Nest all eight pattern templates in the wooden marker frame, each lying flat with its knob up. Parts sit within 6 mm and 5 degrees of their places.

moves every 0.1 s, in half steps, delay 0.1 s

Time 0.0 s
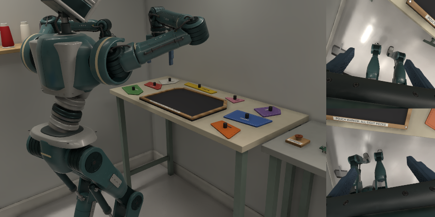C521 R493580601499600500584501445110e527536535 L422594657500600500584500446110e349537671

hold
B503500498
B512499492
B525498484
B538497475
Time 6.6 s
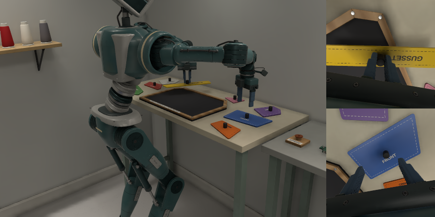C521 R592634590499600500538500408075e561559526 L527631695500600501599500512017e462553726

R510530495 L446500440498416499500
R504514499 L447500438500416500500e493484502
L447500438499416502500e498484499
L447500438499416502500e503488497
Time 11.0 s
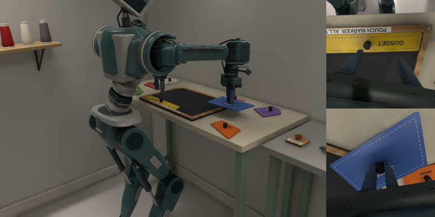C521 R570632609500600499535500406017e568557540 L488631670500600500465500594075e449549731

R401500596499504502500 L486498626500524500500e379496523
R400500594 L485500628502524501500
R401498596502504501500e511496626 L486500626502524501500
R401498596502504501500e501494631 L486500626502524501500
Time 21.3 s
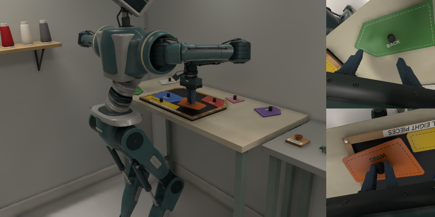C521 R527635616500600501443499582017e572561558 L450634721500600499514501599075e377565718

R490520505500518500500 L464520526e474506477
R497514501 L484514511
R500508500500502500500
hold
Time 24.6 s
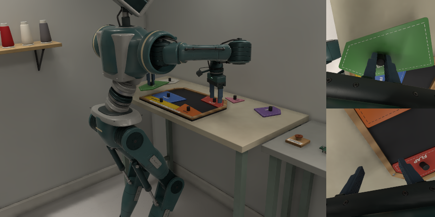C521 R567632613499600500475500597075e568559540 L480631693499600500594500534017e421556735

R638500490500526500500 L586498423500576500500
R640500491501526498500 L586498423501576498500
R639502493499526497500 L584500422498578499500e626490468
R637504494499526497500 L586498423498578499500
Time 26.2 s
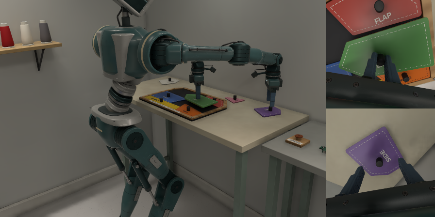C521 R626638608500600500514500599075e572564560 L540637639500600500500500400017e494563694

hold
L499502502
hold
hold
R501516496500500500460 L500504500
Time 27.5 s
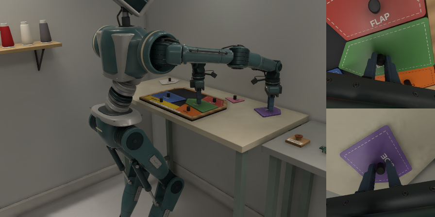C521 R626646607500600499514501599018e572568562 L540643639501600501500501400017e494566694

L500504500
hold
R500500500500500500493
R500500500500500500504
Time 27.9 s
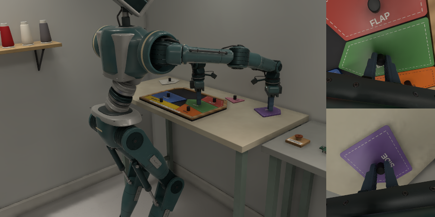C521 R626646607500600499514501599017e572568562 L540643639500600501500501400017e494566693

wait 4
R500490500 L500500500500500500540
R500476500 L500498500500500500540
R495460503500498500500 L500490500500500500540
R489450509500494500500 L500480500500500500540
R471446524500486500500 L498468506500498500538
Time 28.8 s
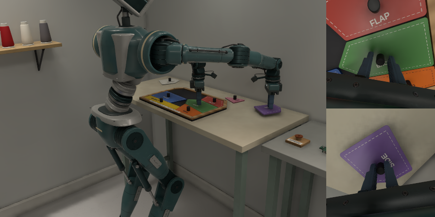C521 R626641608500600499513501599017e572565560 L540642639500600500500500400041e494565694

R453452541500476500500 L494460517500496500500
R430468559500464500500 L489456539500490500500
R416484571499458502500 L484460562500484500500
R407494579499454502500 L477474589500476500500
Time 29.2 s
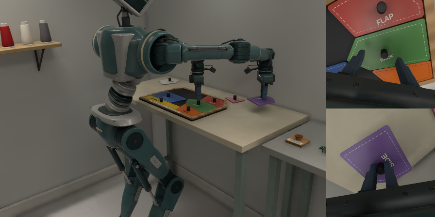C521 R615633618500600499493501600017e572561559 L539634644500600501505501400075e490560701

R404498582500452500500e501490534 L473488609500472500500
R401498583500450500500e503490543 L468496622500470500500e428484579
R401500583499450502500e501494555 L465498625500468500500
R403498584499450502500 L465498625499468502500
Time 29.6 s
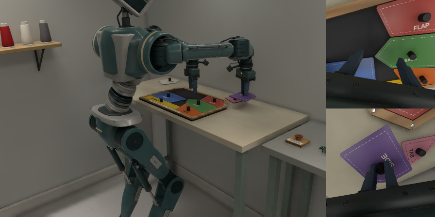C521 R595632635500600499459501591017e573559568 L533631667501600500525500403075e476557716

R403500584502450501500 L465502625499468502500
R403498584502452501500 L467500626500468500500
R404500582500452500500 L467500626502468501500
R403500584500450500500 L467500626502468501500
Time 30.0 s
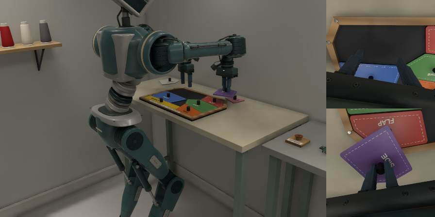C521 R575632653500600500430500572017e571560583 L526631693501600500546500411075e459557727

R405500585500450500500 L465502627500466500500
R405498585500450500500 L465500625500466500500e436496523
R404498582500452500500 L465500625500468500500
R404500582501452503500 L467498626500468500500
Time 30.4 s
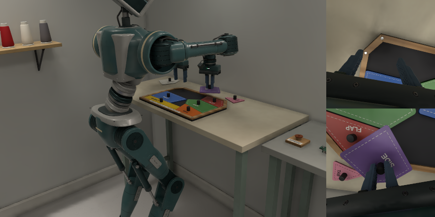C521 R555632670500600499409501542017e565561601 L518631719500600500566500425075e446557733

R404500582502452501500 L465502625499468502500
R403500584500450500500 L468502624502468501500
R404504582500450500500 L466504624502468501500
R412510574502456501500 L468510618500470500500
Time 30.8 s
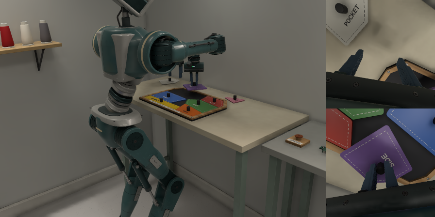C521 R535632688500600499400500508017e552563620 L511631745500600500582500442075e439559734

R424516566502462501500 L471518608500472500500
R444522549502470501500 L478522587502476501500
R460524533500480500500 L483522564502482501500
R480520517500490500500 L492518537
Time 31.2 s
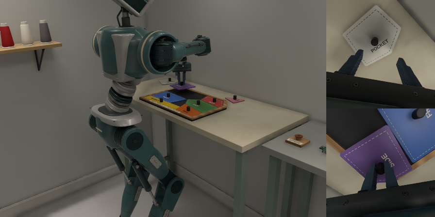C521 R521636700500600500402499482017e540567630 L505635765499600499591500459075e440563734

R491516508 L497512516
L499506504500498500500
L500502500
hold
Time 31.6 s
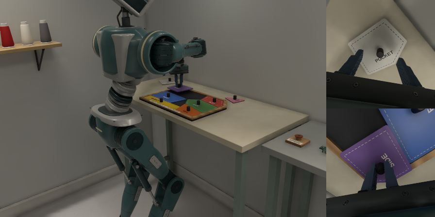C521 R519639702499600499402499480017e538568631 L504637769500600499592500462075e441564734

hold
R503506497 L500516500502500501460
R504512495 L499530502502500501460
R503516497 L499538502500500500460e509510497
R501514498 L499532502500500500460
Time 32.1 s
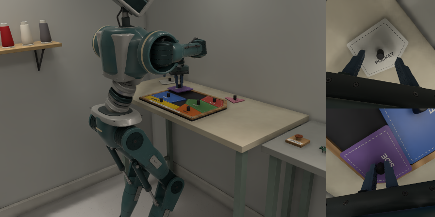C521 R520640701499600499402499480017e539569631 L504641769499600500592501462058e442566733

R500514500 L500522500500500500460
R500514500 L500512500500500500466
R499510502
R499506502
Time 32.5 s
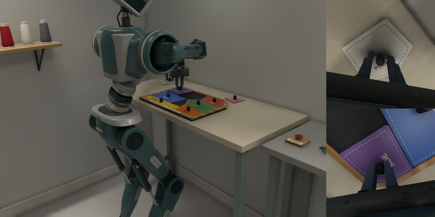C521 R520643701499600499402499480017e538571631 L504645769499600500592501462022e443567733

R500506500
hold
R500502500
L500498500500500500504
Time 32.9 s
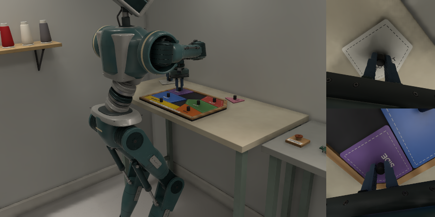C521 R520644701500600499402499480017e538571631 L504645769499600500592501462017e443567733

hold
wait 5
R499502497 L498500499
hold
hold
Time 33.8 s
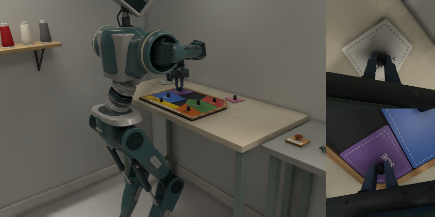C521 R519644701500600500402499480017e538571631 L504645769499600500592501462017e443567733

L500498500
hold
R500502500500500500540 L500496500
R500502500500500500540 L500488500
R500500500500500500540 L500478500
R500490500500500500540 L502462494500502500500
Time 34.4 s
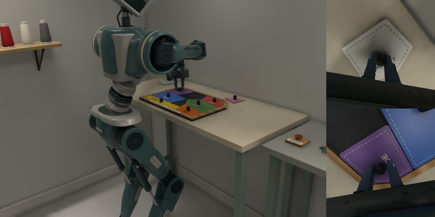C521 R519645701500600499402499480037e538571631 L504643769499600500592501462017e442566733

R500478500500500500538 L505450485500506500500
R506466496500498500500 L512446464500514500500
R516458490500492500500 L519452441500522500500
R536456480500482500500 L527468416500534500500
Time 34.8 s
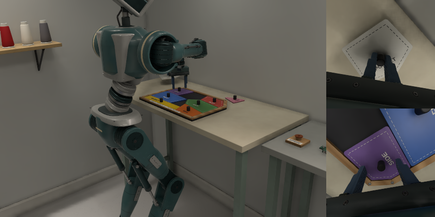C521 R521638700500600500403499478073e540568630 L506633762499600500588501453017e439560734

R559460467500472500500 L536482398500542500500
R586472450500462500500 L540494385500544500500
R604486439500452500500 L543498382498546499500
R617496433500446500500 L541500381497546501500e537492491
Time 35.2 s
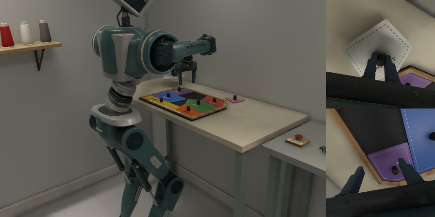C521 R537632691500600500412500453075e553564619 L514631740500600501570500428017e442559734

R619498432500444500500 L539502382499546502500e546492488
R619500432500442500500 L539500380500546500500e554492484
R619500432500442500500e543490426 L541500381500548500500
R619500432500442500500e536492430 L540498383498548499500
